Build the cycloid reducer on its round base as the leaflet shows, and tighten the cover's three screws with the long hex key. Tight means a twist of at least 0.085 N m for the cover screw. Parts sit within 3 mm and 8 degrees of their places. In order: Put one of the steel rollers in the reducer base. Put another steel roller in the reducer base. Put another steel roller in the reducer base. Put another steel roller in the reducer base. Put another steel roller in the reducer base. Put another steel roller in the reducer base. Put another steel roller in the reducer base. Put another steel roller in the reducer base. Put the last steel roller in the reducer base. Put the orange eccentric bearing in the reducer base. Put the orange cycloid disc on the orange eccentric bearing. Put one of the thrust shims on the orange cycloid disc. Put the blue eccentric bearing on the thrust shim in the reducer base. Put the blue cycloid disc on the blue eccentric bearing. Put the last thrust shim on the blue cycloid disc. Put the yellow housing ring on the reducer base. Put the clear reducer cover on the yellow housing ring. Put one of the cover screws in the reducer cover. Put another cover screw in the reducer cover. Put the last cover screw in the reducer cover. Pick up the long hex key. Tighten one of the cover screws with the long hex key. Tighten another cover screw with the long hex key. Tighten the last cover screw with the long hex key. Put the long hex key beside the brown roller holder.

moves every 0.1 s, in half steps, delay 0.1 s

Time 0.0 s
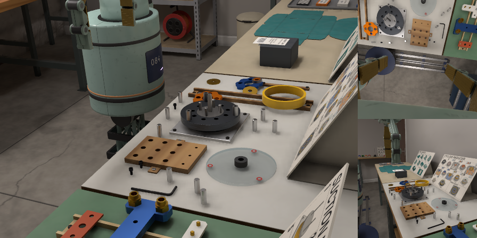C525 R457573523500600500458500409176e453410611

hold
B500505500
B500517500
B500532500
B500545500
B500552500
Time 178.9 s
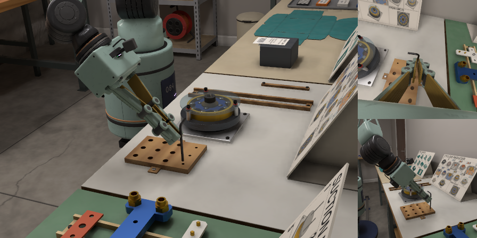C525 R489623496563573475464500407004e446473595

R500512500
R500514500
R500514500
R500510500
R500506500
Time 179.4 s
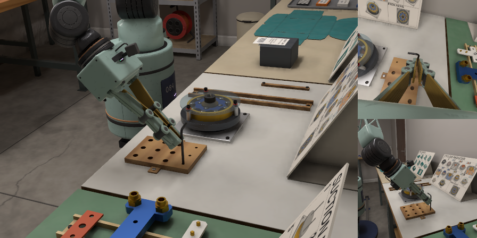C525 R489626496562574474464498407004e446474594

hold
hold
R500500500500500500514
hold
hold
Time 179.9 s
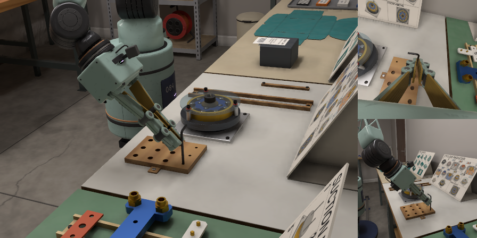C525 R489627496562574474463498407010e446474594

hold
R494494503
R486484506
R475470509
R466460512
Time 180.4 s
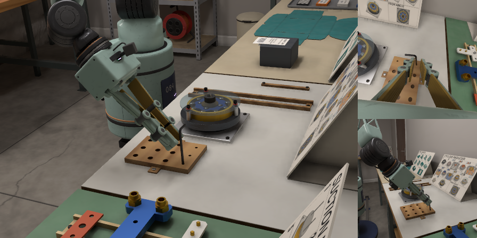C525 R488625497562574474463498407020e445474595

R472458512497488509504
R489466509494464521500
R509474503490442534500
R517484500487432543500
R521488501484428546500
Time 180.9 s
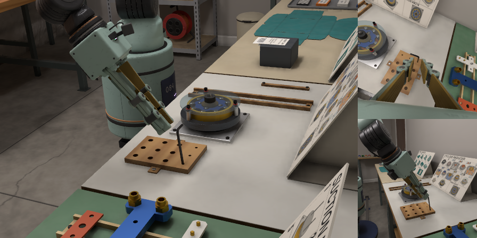C525 R484616500555582485491488401024e446469600

R523494499482428549500
R525494499480426550500
R528496499480426550500
R530498501477426550500
R531498499476426549500
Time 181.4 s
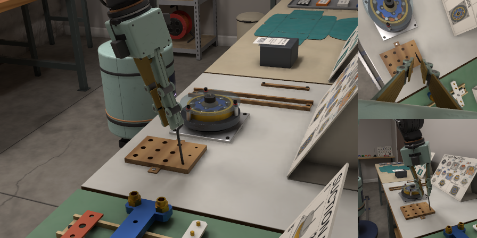C525 R490614500523597496558483421024e463468601

R533494500476430546500
R532492498477436545500
R525492499481454534500
R516496498489476517500
hold
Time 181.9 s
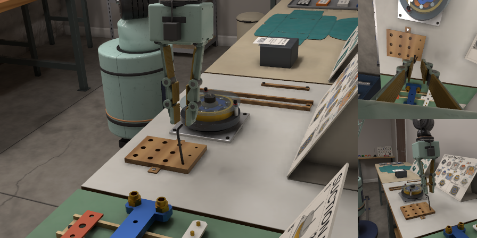C525 R497613500494598483593499463024e480463608

hold
hold
hold
R483502495507498484500
R466506490512496470500
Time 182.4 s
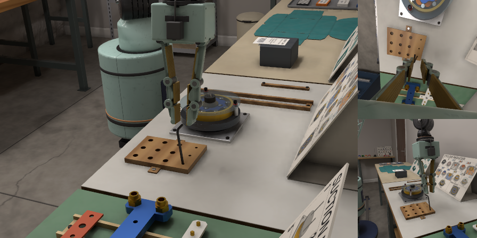C525 R497613500495598483594499465024e481463609

R466520487508496471500
R491536489504498484500
R504544493
R503540494500500500476
R501522499
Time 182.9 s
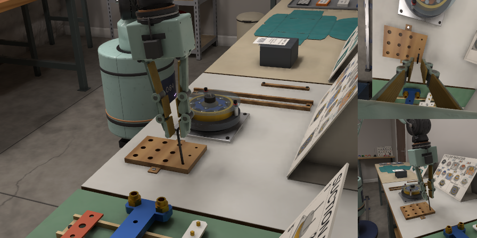C525 R493620497509599488593487466024e473467602

hold
R500502500
hold
hold
R500500500
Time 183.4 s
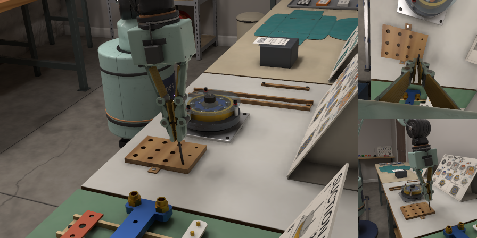C525 R493622497509599488593487466004e473468601

R499488501
R497476503
R497476503
R500484503500502500500
R503472508503506500500
R505448521504512501500
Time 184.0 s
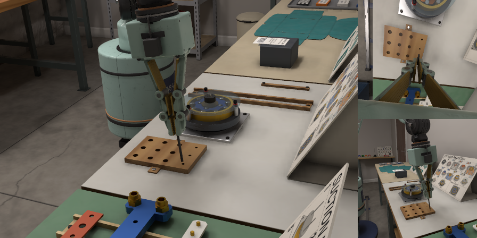C525 R493618497509599487593487466004e473466603

R510434548507520501500
R516436576510528501500
R520446598511534503500
R521460608513536504500
R523478613516536504500
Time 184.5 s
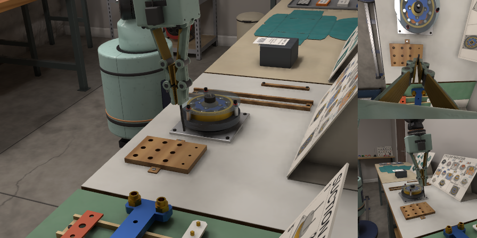C525 R496604512507599490584489447004e474456618

R523486613517536505500
R520496596516536507500
R515502575513532507500
R508504544510520504500
hold
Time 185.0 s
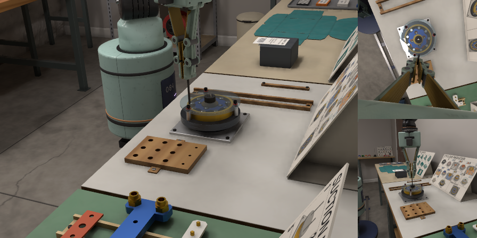C525 R501601537500600497564497423004e478447633

hold
hold
R500502500
hold
hold
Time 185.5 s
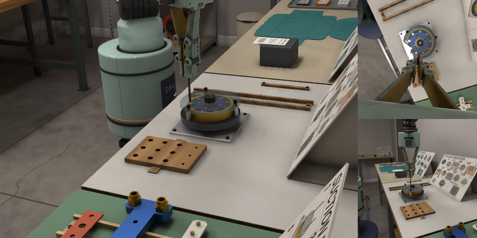C525 R501601539500600500561500421004e478448632

hold
R496504496500498500500
R491508495500496500500
R493510496
R496508499
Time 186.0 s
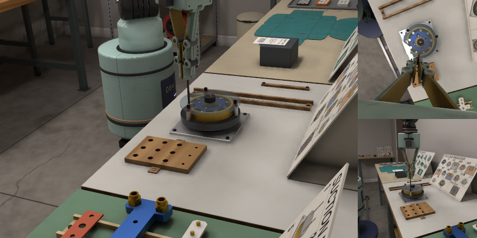C525 R500602538500600500562500422004e478448631

R500506500
R500506500
R500506500
R500506500
hold
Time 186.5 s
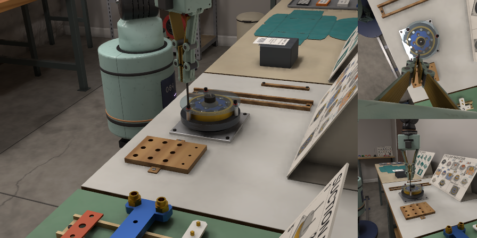C525 R500604538500600500562500422004e478448631

R500502500
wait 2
R500502500500534500500
R500502500500568500500
R500502500500584500500
R500502500500586500500
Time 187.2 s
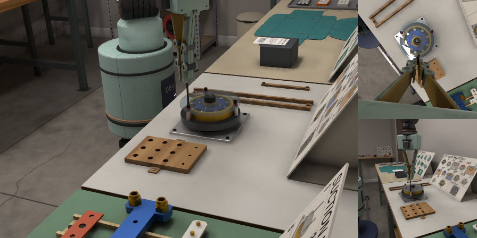C525 R500604538500600500536500407004e478449630

R500502500500586500500
R500502500500586500500
R500502500500586500500
R500502500500586500500
R500502500500586500500
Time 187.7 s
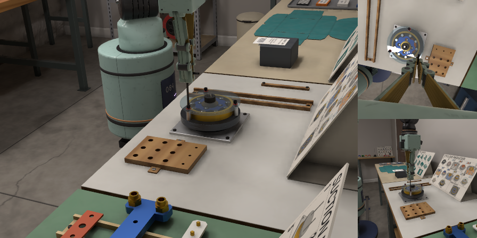C525 R500604538500600500461500408004e478449630

R500502500500586500500
R500502500500586500500
R500502500501584499500
R500502500501584499500
R500502500500586500500
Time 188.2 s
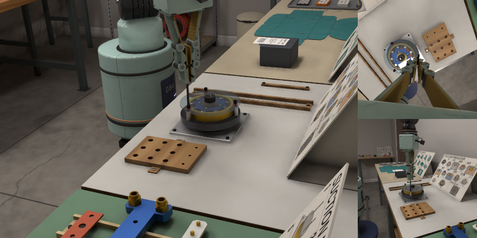C525 R500604538500600500408500460004e478449630

R500502500500586500500
R500502500500586500500
R500502500501586499500
R501502499501586499500
R500502500500584500500
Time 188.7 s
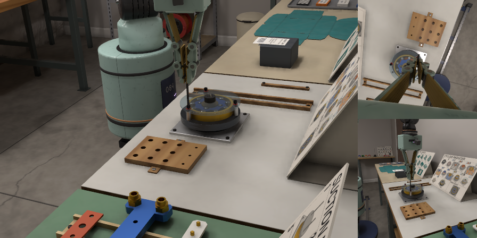C525 R500604538500600500407500536004e478449630

R500502500500584500500
R500502500500584500500
R500502500501586499500
R500502500501584499500
R500502500500584500500
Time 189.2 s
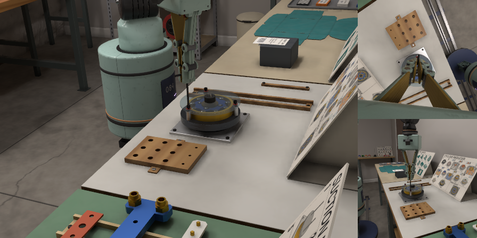C525 R500604538500600500458500591004e478449630

R500502500500584500500
R500502500500586500500
R500502500499586499500
R500502500499586499500
R500502500499584499500
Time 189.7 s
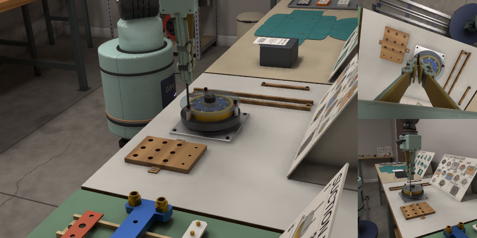C525 R500604538500600500533500594004e478449630

R500502500500584500500
R500502500500584500500
R500502500500584500500
R500502500499562499500
R500502500500530500500
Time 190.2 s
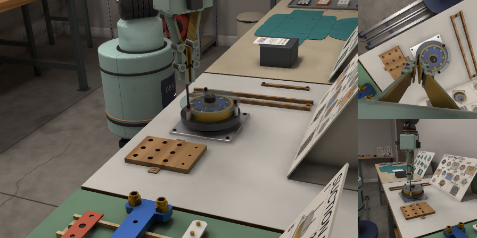C525 R500604538500600500589500546004e478449630

hold
hold
hold
R500496500499500499500
R500492500500498500500
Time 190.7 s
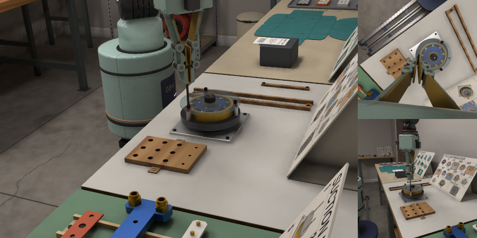C525 R500604538500600500592500540004e478449630

R500488500500488500500
R500490500500474500500
R500494500500450500500
R500498500500428500500
R500500500500416500500
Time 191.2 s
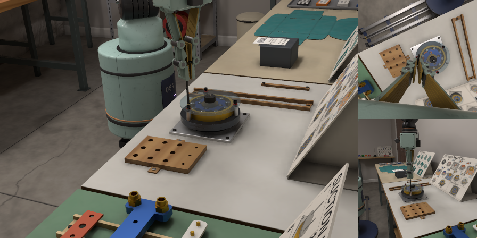C525 R500602538500600500578500563004e478448631

R500500500500414500500
R500500500500416500500
R500500500501416501500
R500500500501416501500
R500500500500414500500
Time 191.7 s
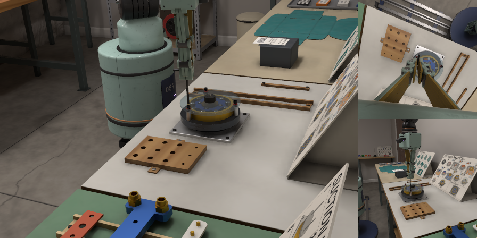C525 R500602538500600500513500599004e478448631

R500500500501414499500
R500500500501414499500
R501502499500416500500
R500500500500416500500
R501500501500416500500
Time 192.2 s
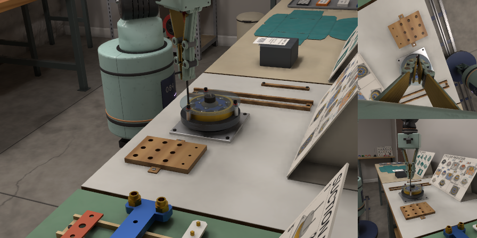C525 R500602538500600500439500579004e478448631

R500500500500414500500
R500500500500414500500
R500500500500414500500
R500500500500414500500
R500500500500414500500
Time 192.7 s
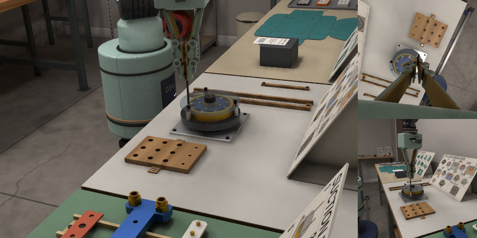C525 R500602538500600500401500514004e478448631

R499500501500416500500
R499500501500416500500
R500500500500414500500
R500500500500414500500
R500500500500416500500
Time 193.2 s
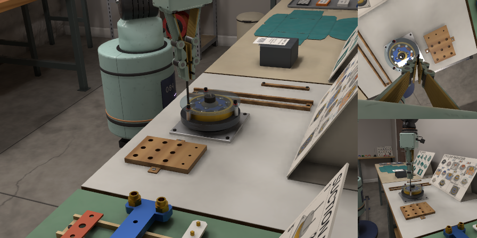C525 R500602538500600500420500440004e478448631

R500500500500416500500
R500498500500414500500
R500500500500414500500
R500500500500414500500
R500500500500414500500
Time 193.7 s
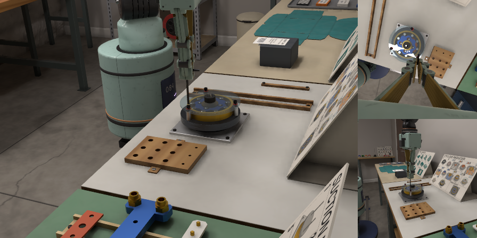C525 R500602538500600500484500401004e478448631

R500500500500414500500
R500500500500414500500
R500500500500416500500
R499500501500416500500
R500500500500414500500
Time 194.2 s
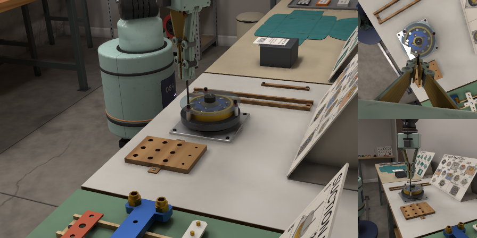C525 R500602538500600500558500418004e478448631

R500502500500430500500
R500502500500462500500
R500506500
R500508500
R500508500500500500500
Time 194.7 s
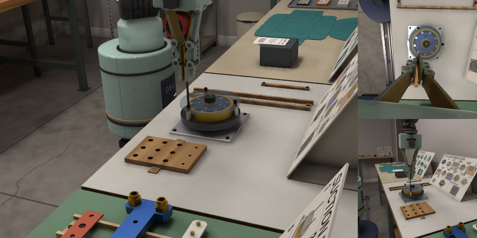C525 R500603538500600500585500447004e478448631

R500506500
R500506500
hold
hold
R500502500500534500500
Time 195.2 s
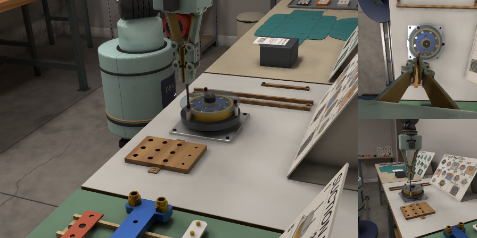C525 R500604538500600500585500448004e478449630

R500502500500568500500
R500502500500584500500
R500502500500584500500
R500502500500586500500
R500502500500586500500
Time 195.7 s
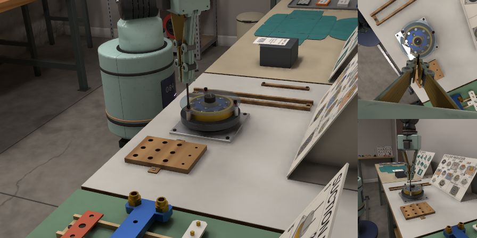C525 R500604538500600500540500408004e478449630

R500502500500586500500
R500502500500584500500
R500502500500586500500
R500502500501586499500
R500502500501586499500
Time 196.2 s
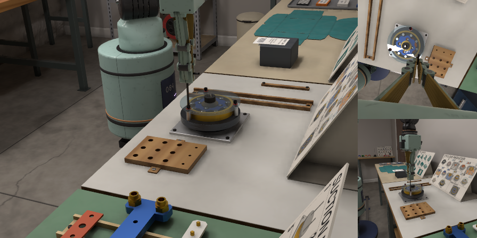C525 R500604538500600500465499406004e478449630

R500502500500584500500
R500502500500586500500
R500502500500586500500
R500502500501586499500
R500502500501584499500
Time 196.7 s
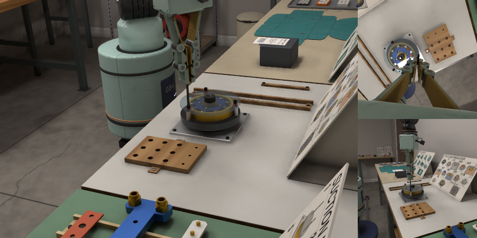C525 R500604538500600500410500457004e478449630

R500502500500584500500
R500502500500586500500
R501502499501586501500
R501502499501586499500
R500502500501584499500
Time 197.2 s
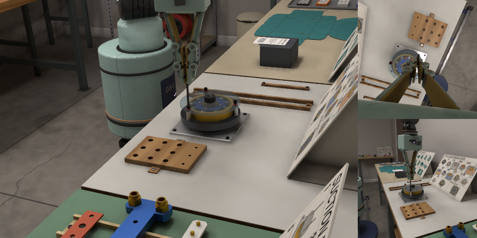C525 R500604538499600500405499532004e478449630

R500502500499584499500
R500502500500584500500
R500502500500584500500
R500502500500584500500
R500502500499584499500
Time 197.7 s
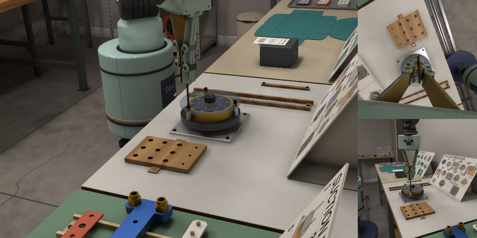C525 R500604538499600500453500588004e478449630

R500502500500584500500
R500502500501584499500
R500502500500584500500
R500502500500584500500
R500502500500584500500
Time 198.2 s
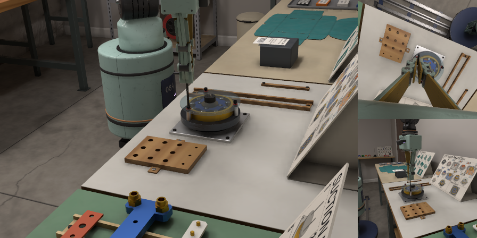C525 R500604538500600500527500596004e478449630

R500502500500584500500
R500502500499584499500
R500502500499584499500
R500502500500574500500
R500502500500544500500
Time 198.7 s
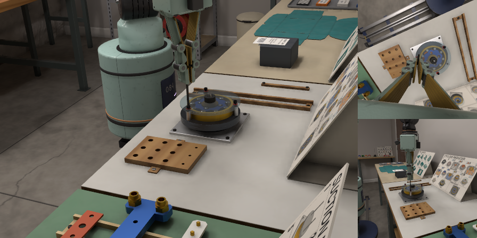C525 R500604538500600500586500551004e478449630

hold
hold
hold
R501496499
R500492500500498500500
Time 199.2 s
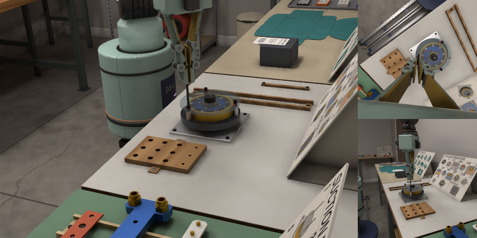C525 R500604538500600500592500540004e478449630

R500488500500488500500
R500490500500474500500
R500494500500450500500
R500498500500428500500
R500500500500416500500
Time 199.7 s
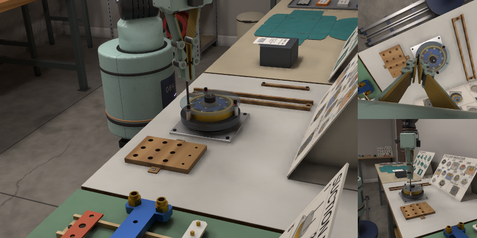C525 R500602538500600500578500563004e478448631

R500500500501414501500
R500500500501414501500
R501500499500416500500
R501500499501416499500
R500500500501416499500
